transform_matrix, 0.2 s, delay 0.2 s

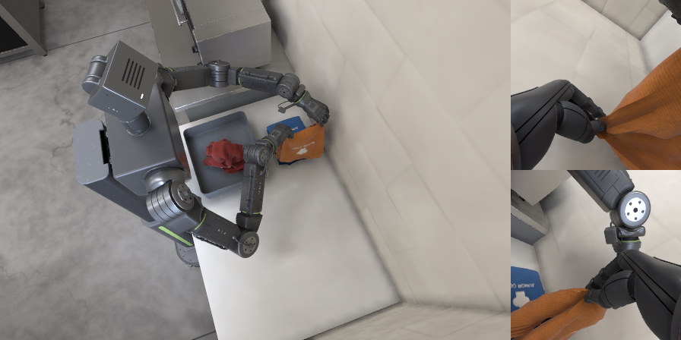R 489 0 263, 51 15 -85, 61 63 47, 0, tips 12 32 105, 18 43 106, 3 44 107, -10 38 102, -24 40 92. L 641 0 262, 42 -15 -89, -37 87 -32, 0, tips 13 -34 103, 19 -44 106, 3 -37 105, -10 -38 102, -23 -40 92. Base. Camera 252 -502 1208, 8 39 -92, 95 -32 -5
right matrix: -0.607 0.613 0.506 0.489 0.760 0.633 0.145 0.000 -0.231 0.473 -0.850 0.263; gripper: 0.000; thumb: 0.012 0.032 0.105; index: 0.018 0.043 0.106; middle: 0.003 0.044 0.107; ring: -0.010 0.038 0.102; little: -0.024 0.040 0.092
left matrix: -0.827 -0.372 0.421 0.641 -0.469 0.870 -0.154 0.000 -0.309 -0.325 -0.894 0.262; gripper: 0.000; thumb: 0.013 -0.034 0.103; index: 0.019 -0.044 0.106; middle: 0.003 -0.037 0.105; ring: -0.010 -0.038 0.102; little: -0.023 -0.040 0.092
base: 0.000 0.000 0.000

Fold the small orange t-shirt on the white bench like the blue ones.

right matrix: -0.647 0.623 0.440 0.492 0.729 0.674 0.120 0.027 -0.221 0.398 -0.890 0.223; thumb: 0.021 0.081 0.067; index: 0.015 0.015 0.088; middle: 0.005 0.026 0.096; little: -0.023 0.040 0.092
left matrix: -0.837 -0.346 0.424 0.644 -0.445 0.882 -0.158 0.027 -0.319 -0.321 -0.892 0.221; thumb: 0.021 -0.075 0.071; index: 0.013 -0.013 0.086; middle: 0.005 -0.024 0.096
